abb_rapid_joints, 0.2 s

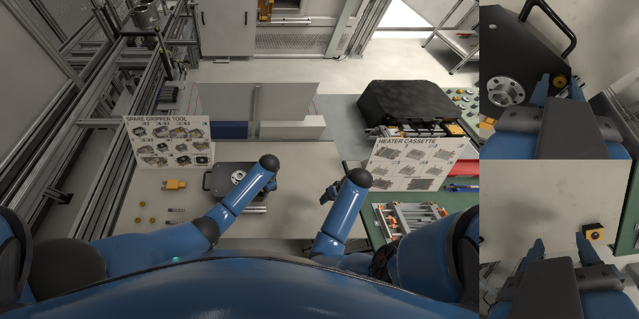R joints 33 -2 109 0 -107 -33, 367 -400 131, 0 0 -100, 0 -100 0, 65. L joints -43 20 78 0 -98 -17, 433 -109 116, 0 0 -100, -86 -51 0, 40. Torso joints 845. Base. Head 0 58. Camera 99 -1 906, 53 0 -85, 0 -100 0
T_ROB_R: MoveAbsJ [32.9,-1.6,109.0,0.3,-107.5,-32.6], vmax, fine, tool0;
T_ROB_R: g_MoveTo 64.7;
T_ROB_L: MoveAbsJ [-42.5,20.0,78.2,0.2,-98.1,-16.8], vmax, fine, tool0;
T_ROB_L: g_MoveTo 40.0;
Set_torso [845.0];
Set_base [0.0,0.0,0.0];
Set_head [-0.1,58.0];

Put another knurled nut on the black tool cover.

T_ROB_R: MoveAbsJ [32.9,-1.7,109.2,0.2,-107.5,-32.5], vmax, fine, tool0;
T_ROB_L: MoveAbsJ [-41.3,17.6,85.3,-0.2,-103.1,-11.6], vmax, fine, tool0;
T_ROB_L: g_MoveTo 48.0;
Set_base [-0.1,-0.1,0.0];
Set_head [0.0,58.1];
